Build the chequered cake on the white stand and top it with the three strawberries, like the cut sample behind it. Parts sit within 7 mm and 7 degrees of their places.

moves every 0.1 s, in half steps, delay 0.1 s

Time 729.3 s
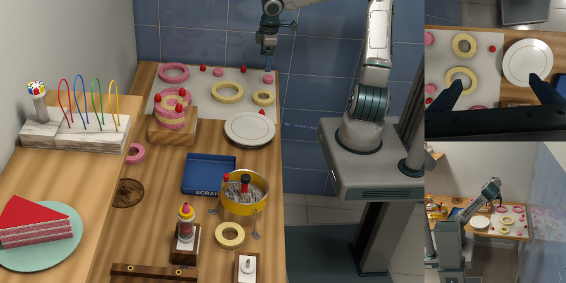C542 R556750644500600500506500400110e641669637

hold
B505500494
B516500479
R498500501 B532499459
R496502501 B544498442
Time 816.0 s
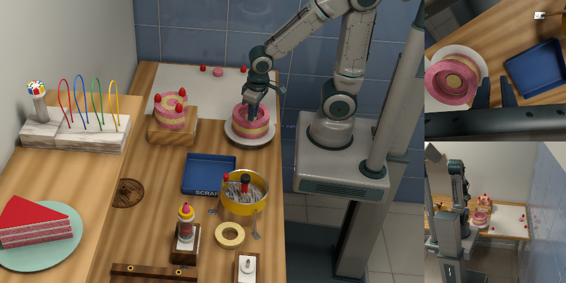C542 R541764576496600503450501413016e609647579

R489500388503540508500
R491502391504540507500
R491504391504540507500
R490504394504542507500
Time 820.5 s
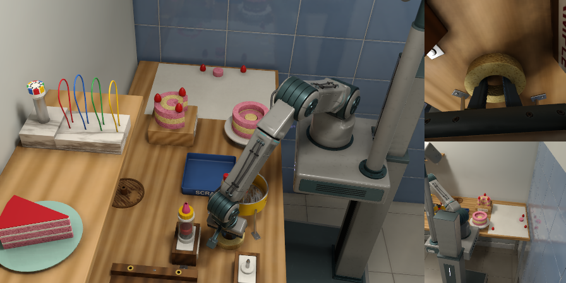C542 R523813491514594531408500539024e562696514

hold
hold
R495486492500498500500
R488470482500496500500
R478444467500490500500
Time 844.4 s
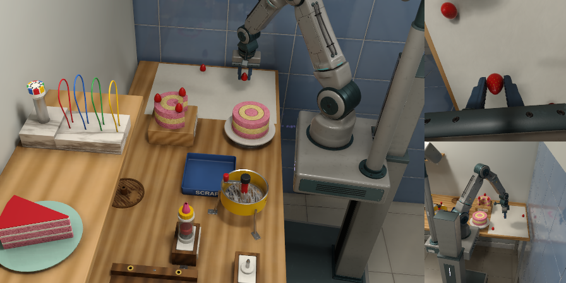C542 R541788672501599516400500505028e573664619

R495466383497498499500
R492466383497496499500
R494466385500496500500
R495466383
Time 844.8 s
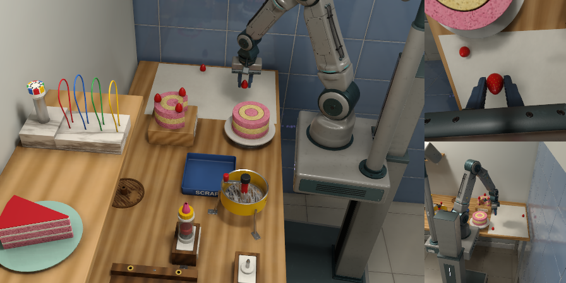C542 R539781649500599515400500504028e578656602

R494466382500498500500
R494470382
R494476382497496499500
R494486382
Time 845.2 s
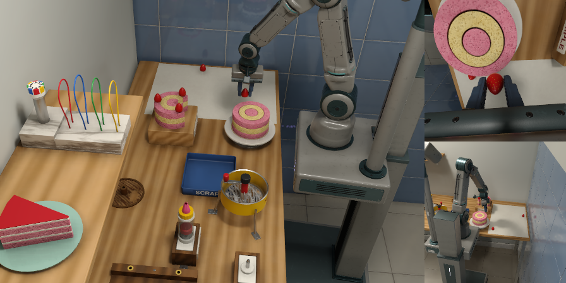C542 R538775625500599516400500502028e588651589

R494508392
R493528406500498500500
R497540440
R497538471
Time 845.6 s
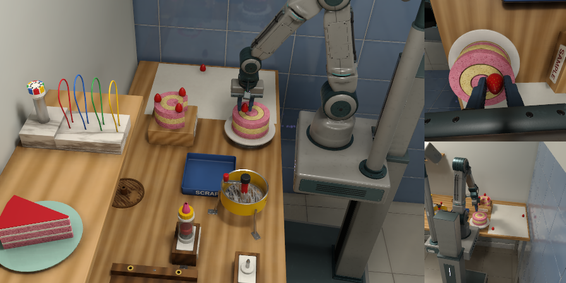C542 R537777604500599516400500500028e590650584

R500526493
hold
hold
hold
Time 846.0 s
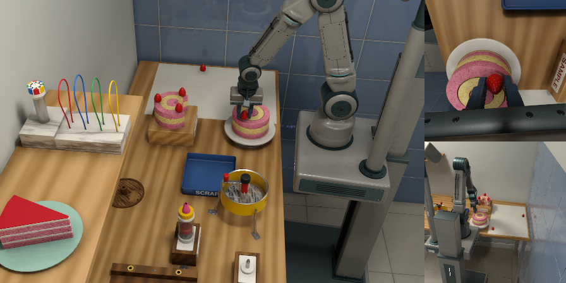C542 R537782602500599515400500500028e585651583

hold
R500500500
R500504500
R500510500
R498512501
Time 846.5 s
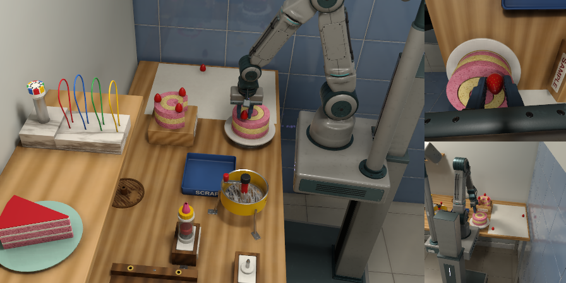C542 R537782602500599515400500500028e585651583

R499510503
hold
R500502500500500500508
hold
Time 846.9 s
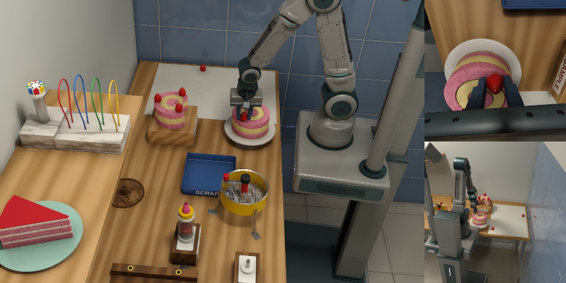C542 R537784602500599515400500500028e583652583

hold
hold
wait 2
R500482500
R502466506
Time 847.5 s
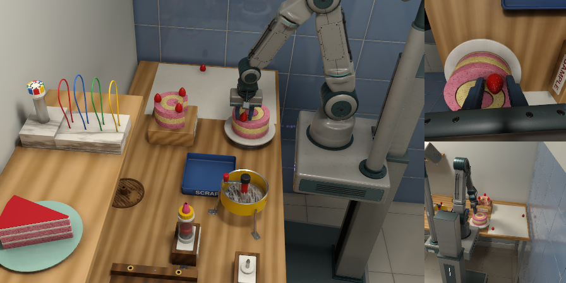C542 R536784602500599515400500500036e583652583

R499458534494494499500
R499464568490486499500
R497484598484478498500
R503504610482472498500
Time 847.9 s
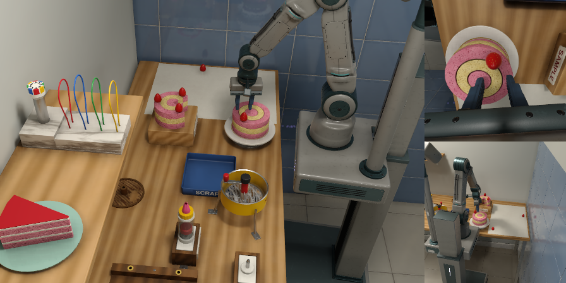C542 R536776611499599511400500494036e589650585

R519518612481468496500
R537520607480466494500e477518575
R560520595480464494500
R575526585478464493500
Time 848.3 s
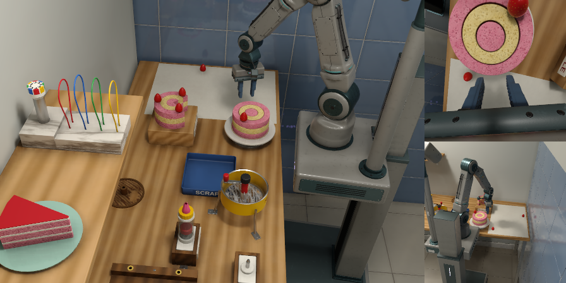C542 R541779633502600496404500473036e585653597

R578546571480466492500
R568568556482468490500
R549588537485472491500
R530592521488478493500
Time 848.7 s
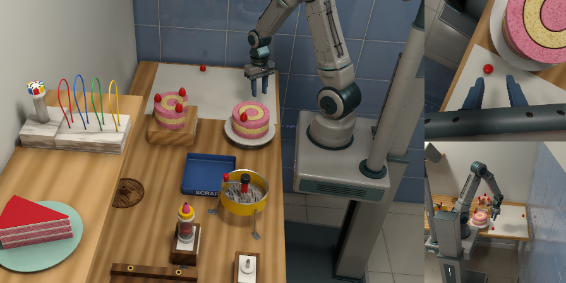C542 R556790646509598483413500451036e581658613

R513576508492486496500
R504550502
R500524500
hold
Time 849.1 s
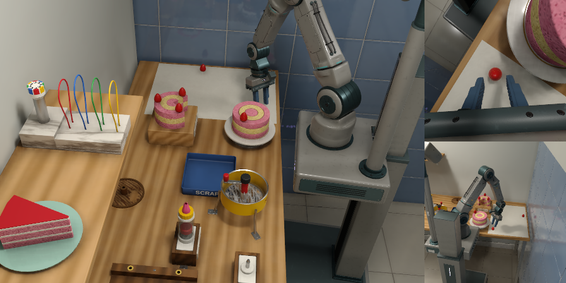C542 R559803648514597479417500444036e574668626

hold
R500500500500498500500
hold
hold
R502502499
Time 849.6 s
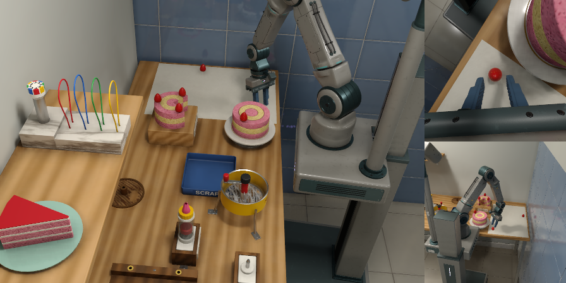C542 R559804648514597479418500443036e573669627

R502506499
R502510499
R502512499
R503512498
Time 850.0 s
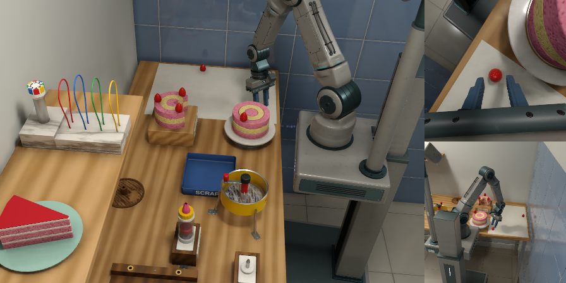C542 R559805648514597479418500443036e573669627

R502512496
R502512496
R501512497
R502512499
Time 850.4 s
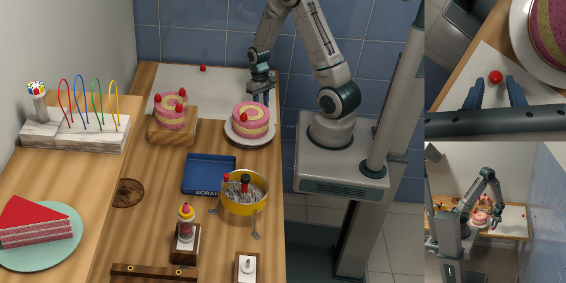C542 R559807647514597479418500443036e572671629

R502510499
R502510499
R501512497
R501514497
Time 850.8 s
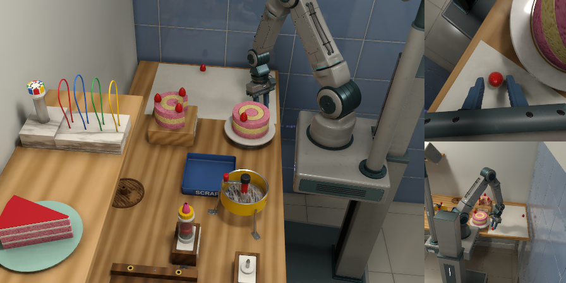C542 R559810647514597479418500443036e571672630

R502512499
R503512498
R503512498
R501512497
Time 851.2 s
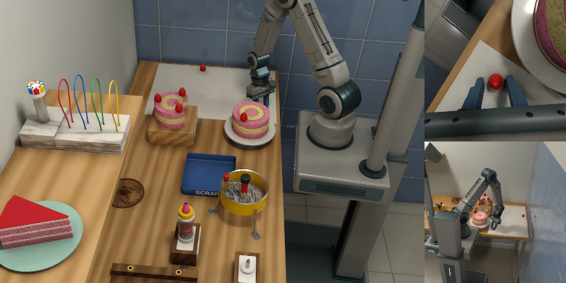C542 R560812647514597479418500443036e570674631

R499510498
hold
hold
R500498500500500500492
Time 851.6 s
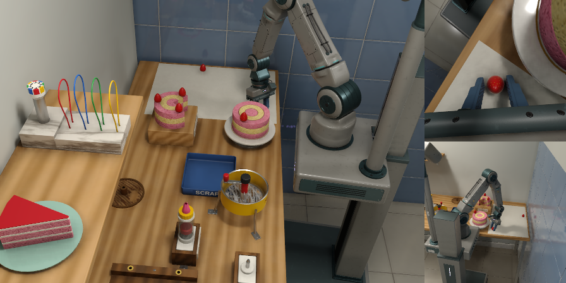C542 R560814646514597479418500443036e569675633

hold
hold
R500500500500500500497
hold
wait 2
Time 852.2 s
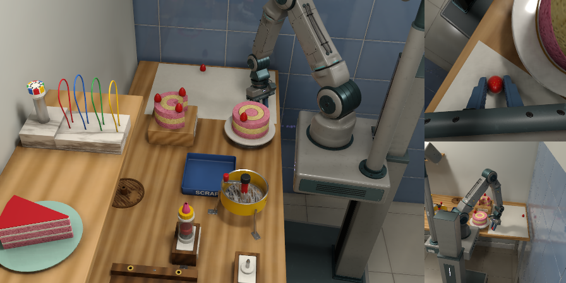C542 R560814646514597479418500443026e569675632

hold
R503482501500498500500
R503462501500492500500
R505430497500480500500
R508410490502468499500
R515404483502460499500
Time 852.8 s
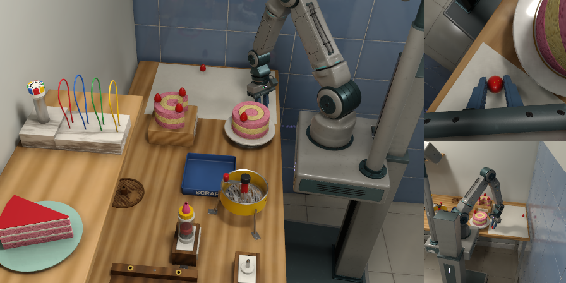C542 R560807646515597480421500438026e572670628

R522412471500458500500
R530430461499458498500
R536446450499460498500
R533458438499460498500
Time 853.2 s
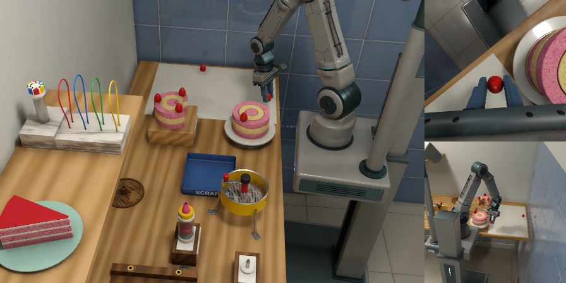C542 R564789641520597486442500419026e582658613

R523460430500458500500
R503462424500458500500
R483464423500458500500
R461472423499462498500
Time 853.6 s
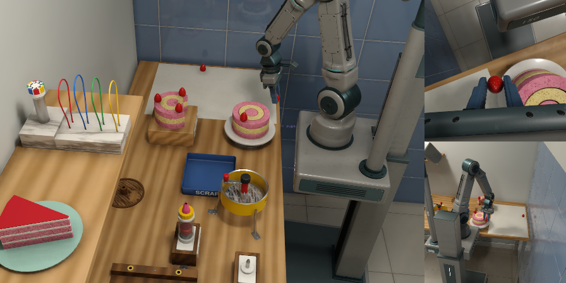C542 R569781627523597493468500405026e592651599

R452486426499466498500
R462508449497476499500
R478526474498486501500
R493524493
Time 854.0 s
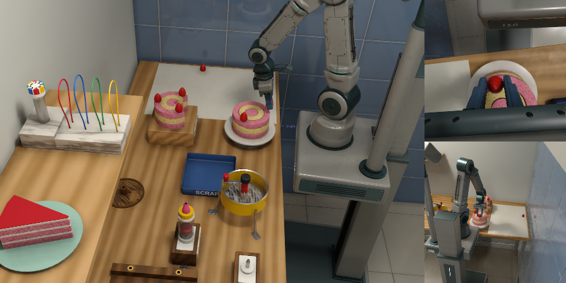C542 R561778613525597498491501400026e593650592

hold
hold
hold
hold
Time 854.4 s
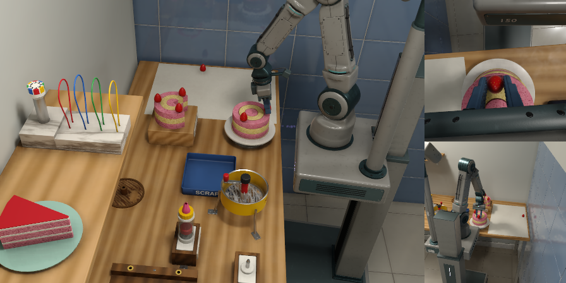C542 R560781612525597498493500400026e590651594

hold
R500500500
R498504501
R499510503
R499512503
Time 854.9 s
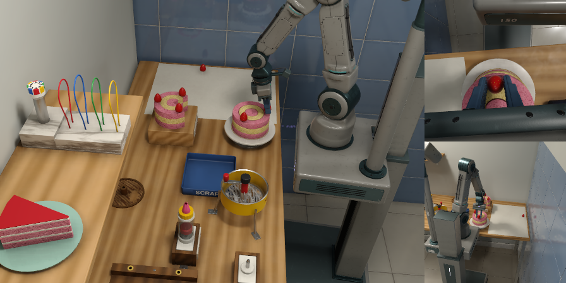C542 R560781612525597498493500400026e589651594

R500512500
R500508500
R500504500500500500510
hold
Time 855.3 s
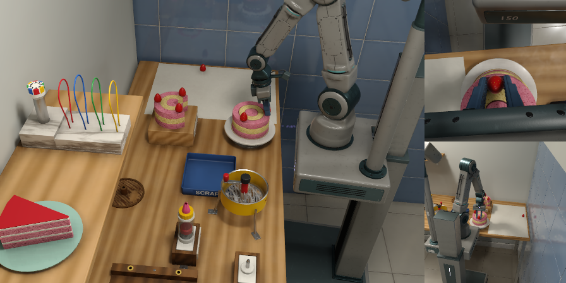C542 R560784613525597498493500400026e587652595

hold
hold
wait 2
R500482500
R498464504
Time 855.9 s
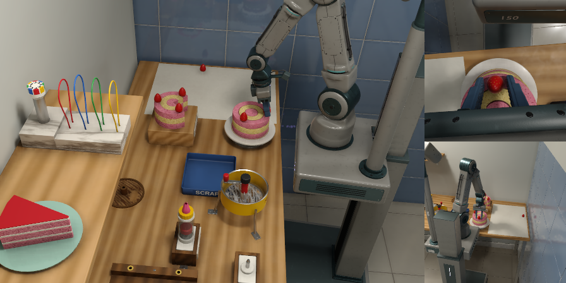C542 R560784613525597498493500400036e587652595

R486448526501504502500
R471450555501510504500
R454470583500514507500
R445498598500516507500
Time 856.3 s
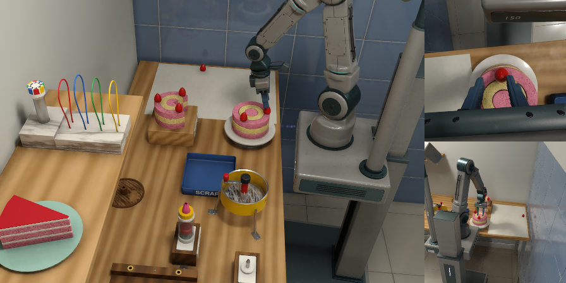C542 R557775618523597498490500401036e593650593

R442516605501518509500
R440524606502522511500
R442528605505522511500e456536572
R442530605505524511500e457540573
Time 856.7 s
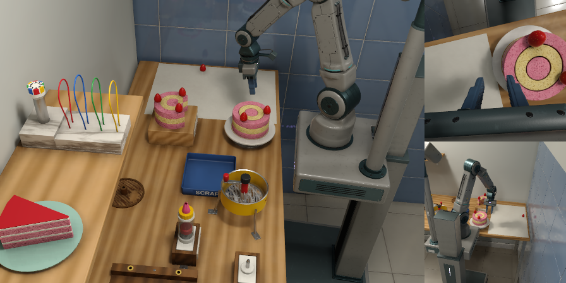C542 R546776638517598495477499403036e584654604

R440532606505524511500
R440530606506524513500
R442530605506524513500
R442530605506524513500
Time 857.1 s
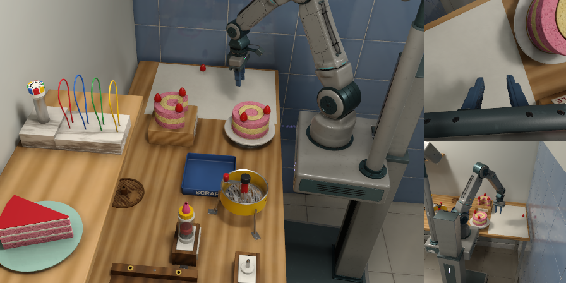C542 R534782659509600496462500408036e575663618

R442530605506526513500
R440530606508526512500
R440530606508524512500
R440530606508524512500
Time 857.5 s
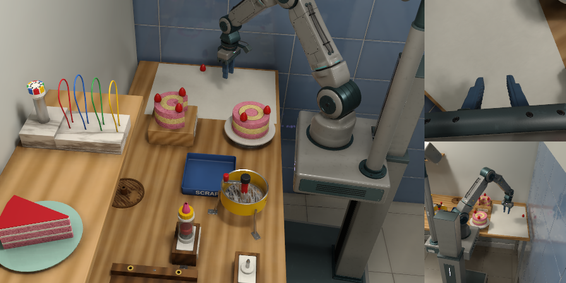C542 R523788681501600499446500416036e568674631

R442530608508524509500
R442530608508522509500
R442532605508520509500
R444532604508520509500
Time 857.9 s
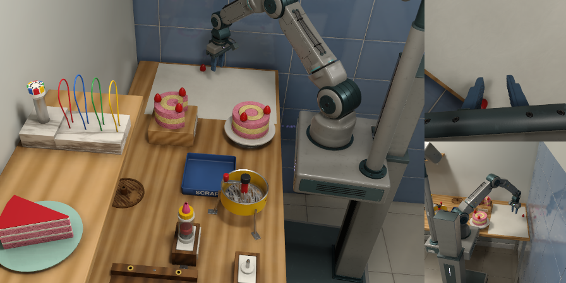C542 R511794702495600505433500426036e561689641

R446534600507518507500
R449534591506514506500
R463532567505508504500
R477524541504504502500
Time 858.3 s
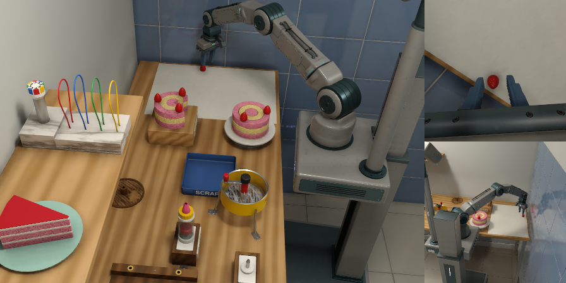C542 R501801723491599510425500434036e555711651

R488514518
hold
hold
hold
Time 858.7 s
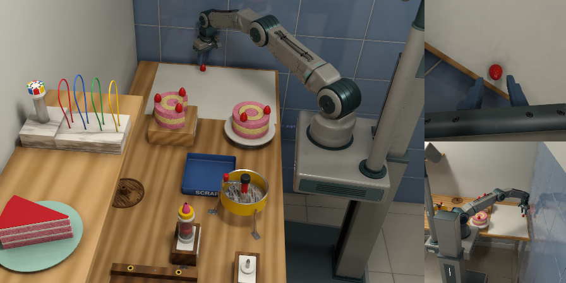C542 R498805728491599511424500435036e554722654

hold
hold
R500502500
R500506500
R500510500
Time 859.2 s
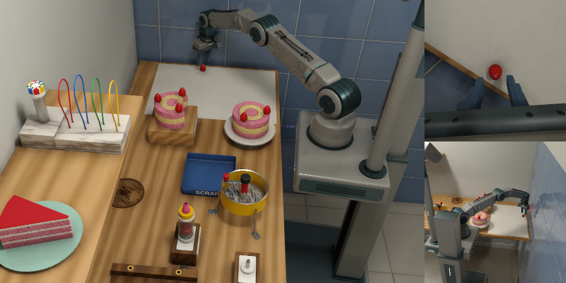C542 R498805728491599511424500435036e554722653

R498512501
R498512501
R498514501
R500514500
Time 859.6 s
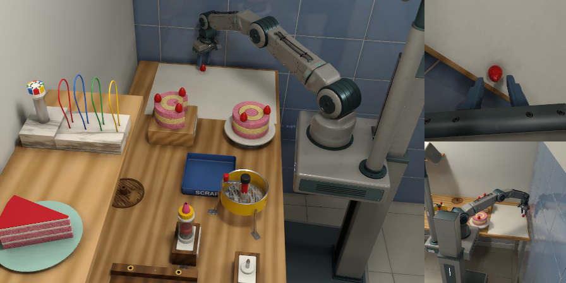C542 R498807728491599512424500435036e554724654

R500512500
R500510500
R498510501
R498512501
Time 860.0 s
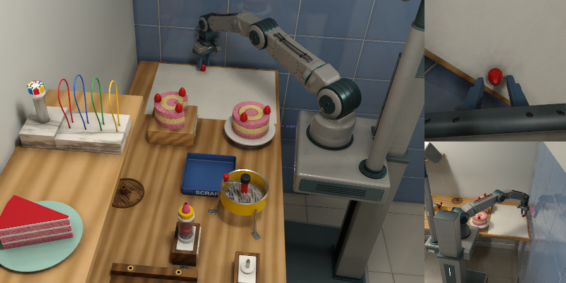C542 R498809728491599511424500435036e553726654

R498512501
R500514500
R500512500
R500512500
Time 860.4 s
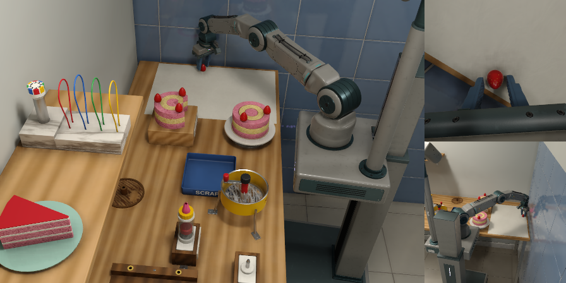C542 R497812729491599511424500435036e553728654

R499510503
R498510501
R500506500
hold
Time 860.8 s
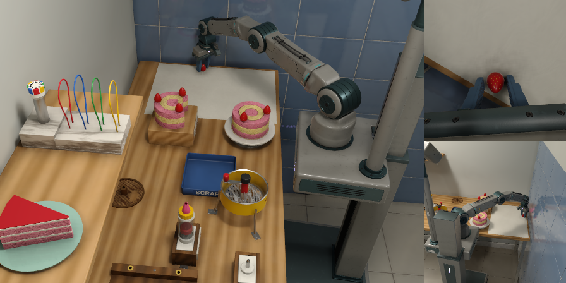C542 R497814729491599511424500435036e553730655

hold
hold
R500500500500502500491
hold
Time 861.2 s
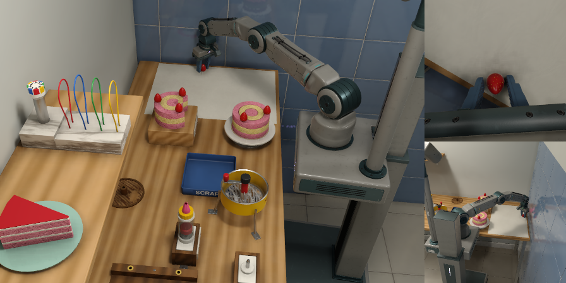C542 R497815729491599511424500435036e553730655

hold
hold
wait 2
R503486493500498500500
R508472480500494500500
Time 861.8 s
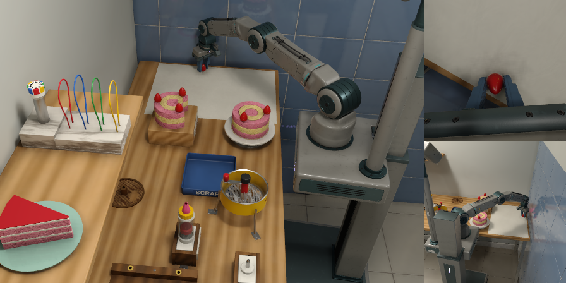C542 R497815729491599512423500436028e553730655

R517458453500490500500
R528454426500486500500
R537454407500482500500
R542456396500478500500
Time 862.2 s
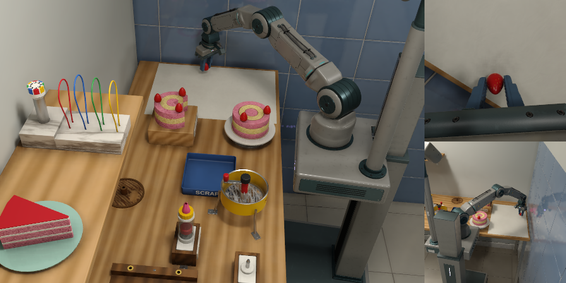C542 R501806718490599511428500430028e555712651

R545460389499476498500
R545462389499474498500
R545462389499474498500
R545464389497472499500
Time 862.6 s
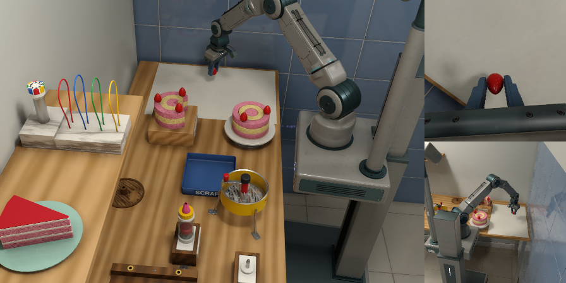C542 R510798697488599510441501419028e561688640

R546464391497472499500
R546464391499472498500
R544462392499472498500
R543462390499470498500
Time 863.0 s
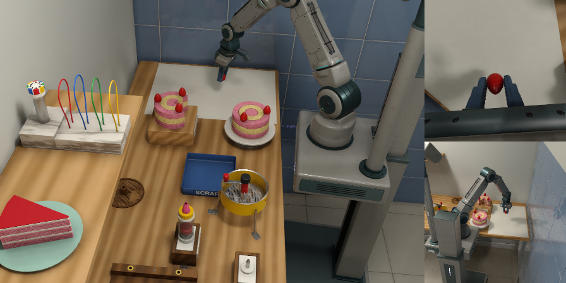C542 R519791675486599507458501409028e570672629

R544462392499472498500
R546462391499474498500
R543464390498474501500
R544466392498476501500
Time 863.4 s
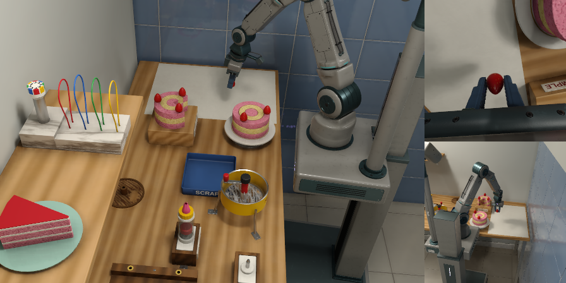C542 R527783653485599504476501403028e580660617

R545474394499478498500
R542482396499482498500
R533502416499486498500
R521518445
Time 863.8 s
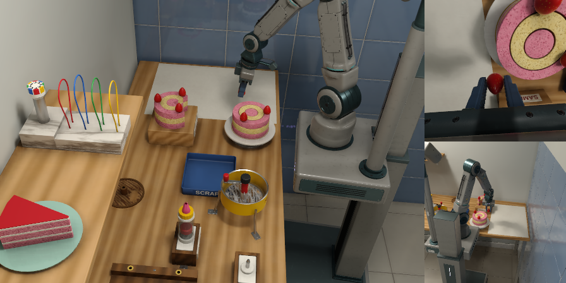C542 R536778631485599502490501400028e591652603

R510520475497496499500
R503510491
R502502499
hold
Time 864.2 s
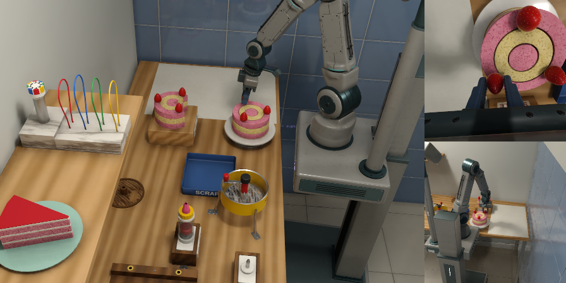C542 R538781626485599501493500400028e591652601

hold
hold
hold
R500504500
R498508501
